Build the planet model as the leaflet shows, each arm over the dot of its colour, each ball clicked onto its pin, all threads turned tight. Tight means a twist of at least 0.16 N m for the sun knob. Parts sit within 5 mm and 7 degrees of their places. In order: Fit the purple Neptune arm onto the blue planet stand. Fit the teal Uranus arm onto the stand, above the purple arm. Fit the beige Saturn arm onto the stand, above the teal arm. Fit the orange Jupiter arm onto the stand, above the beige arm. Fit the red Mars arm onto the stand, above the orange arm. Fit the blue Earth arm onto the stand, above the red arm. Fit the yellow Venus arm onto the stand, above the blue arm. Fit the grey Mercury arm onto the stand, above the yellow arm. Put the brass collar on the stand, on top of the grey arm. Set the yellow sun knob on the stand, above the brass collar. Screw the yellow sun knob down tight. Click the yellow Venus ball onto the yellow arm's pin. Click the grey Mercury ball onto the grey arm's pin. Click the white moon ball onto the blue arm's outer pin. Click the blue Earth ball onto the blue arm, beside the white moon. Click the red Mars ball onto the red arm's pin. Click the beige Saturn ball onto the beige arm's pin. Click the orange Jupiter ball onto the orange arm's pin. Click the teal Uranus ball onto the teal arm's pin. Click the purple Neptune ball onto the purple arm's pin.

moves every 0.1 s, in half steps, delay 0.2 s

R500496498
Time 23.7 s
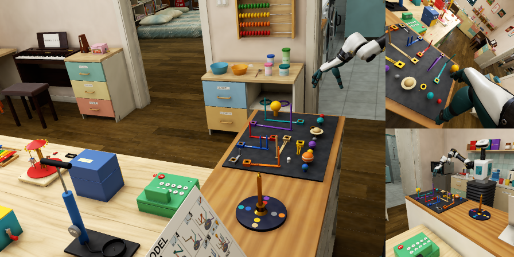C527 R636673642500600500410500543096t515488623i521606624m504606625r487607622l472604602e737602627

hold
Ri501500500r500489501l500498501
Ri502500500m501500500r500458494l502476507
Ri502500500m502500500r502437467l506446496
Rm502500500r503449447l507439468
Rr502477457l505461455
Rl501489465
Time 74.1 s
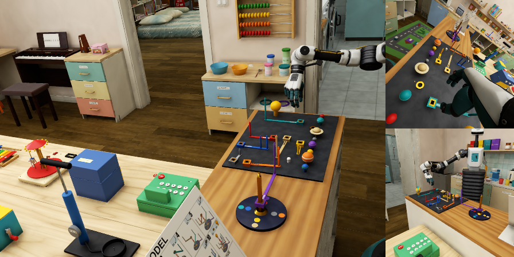C527 R606696653508600494447499415050t515514624i524580625m507580625r490540566l478539560e688649651

R506558499502492500500
R504538499502496500500
R502522498
R502508498
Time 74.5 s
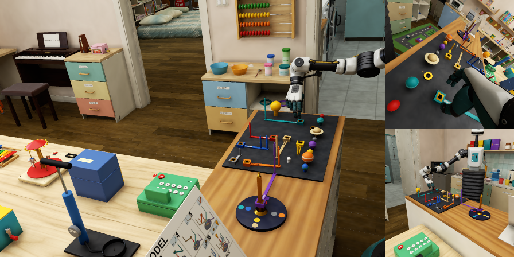C527 R607711654508600495456499410050t515514624i524580625m507580625r490540566l478539560e683654645

R502500498
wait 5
R504494499
hold
hold
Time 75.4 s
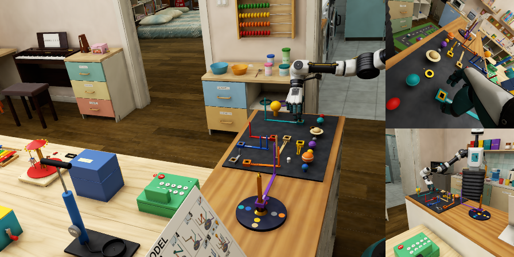C527 R608713654508600496456500410050t515514624i524580625m507580625r490540566l478539560e682655643

hold
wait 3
R502508498t500505500i500495500m500495500
R504518499
R505528497t500505500i500495500m500495500
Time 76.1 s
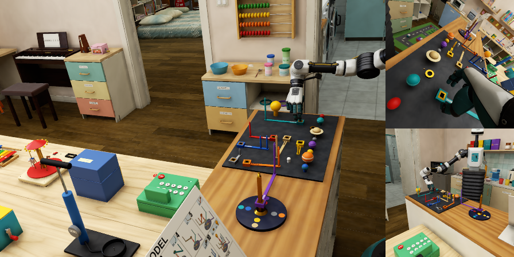C527 R608714654508600496456500410048t515515624i524579625m507579625r490540566l478539560e682655643

R504530499t500504500i500496500m500495500
R502524498t500504500i500496500m500495500
R502512498t500504500i500496500m500495500
R503504496500500500500t500504500i500496500m500495500
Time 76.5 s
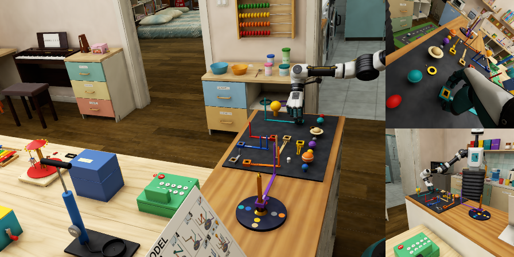C527 R608720654508600496456500410036t515521624i524572625m507572625r490540566l478539560e679656641

R503500496t500504500i500496500m500495500
R502498498t500504500i500496500m500499500
Rt500499500i500496501
Rt500507499i499498500m499496499r500500499
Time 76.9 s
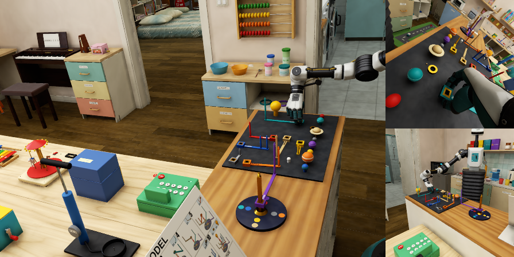C527 R608721654508600496456500410029t515524625i524569625m507568626r490540566l478539560e679656640

Rt501518495i498492498m499489496r500500497l501501498
Rt503530490i498487495m499485494
R502490498t503531489i498486495m499484494r500500497l501500497
R503480496t503531489i498485495m499483494r500500497l501500497
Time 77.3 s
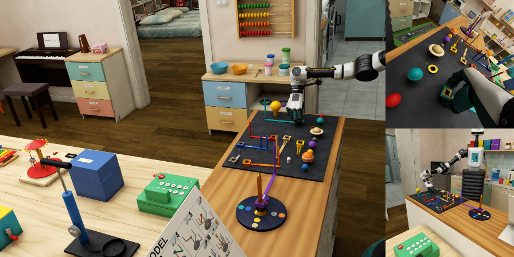C527 R608721654508600496456500410026t515526624i523567625m506567625r490540564l479540558e679656640

R503458496r500500497
R503434496r500500497l500500498
R497410493500506500500m500484493r500500497l500500498
R490392488500512500500
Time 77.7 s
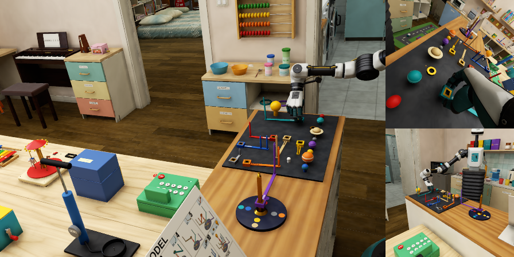C527 R608714654508600496456500410026t515526624i523567625m506567626r490540561l479540555e682655643

R479386480500518500500r500501497l500501498
R467388470500526502500
R453394459498536502500
R442404451498546500500r500501499l500501498
